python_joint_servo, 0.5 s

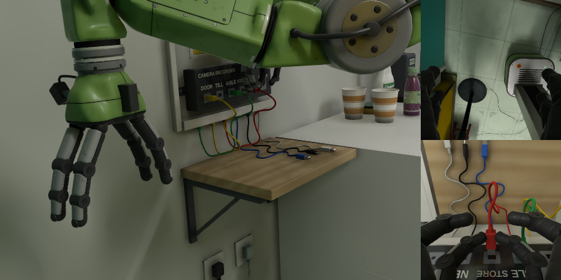R joints 14 10 63 38 122 145 27, 565 -320 192, 0 0 -100, 16 99 0, 38, tips 18 -27 131, 18 27 131, -18 12 144, -18 -13 145. L joints 35 -34 91 55 57 -144 113, 381 405 167, 0 0 -100, 0 -100 0, 126, tips 18 74 147, 18 -74 147, -18 -74 147, -18 74 147. Torso joints 818. Base. Camera -24 765 353, 56 -79 -24, -82 -56 -7
right.servo_j([0.250, 0.179, 1.101, 0.667, 2.130, 2.538, 0.468])
right.gripper.move(0.038)
right.move_thumb(0.018, -0.027, 0.131)
right.move_index(0.018, 0.027, 0.131)
right.move_middle(-0.018, 0.012, 0.144)
right.move_ring(-0.018, -0.013, 0.145)
left.servo_j([0.606, -0.596, 1.584, 0.951, 1.001, -2.521, 1.965])
left.gripper.move(0.126)
left.move_thumb(0.018, 0.074, 0.147)
left.move_index(0.018, -0.074, 0.147)
left.move_middle(-0.018, -0.074, 0.147)
left.move_ring(-0.018, 0.074, 0.147)
torso.move(0.818)
base.move(0.000, 0.000, 0.000)

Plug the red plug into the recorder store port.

right.servo_j([0.247, 0.244, 1.041, 0.653, 2.152, 2.511, 0.491])
right.move_thumb(0.018, -0.027, 0.130)
right.move_middle(-0.018, -0.005, 0.137)
right.move_ring(-0.018, 0.004, 0.137)
left.servo_j([0.606, -0.597, 1.585, 0.952, 1.001, -2.521, 1.965])
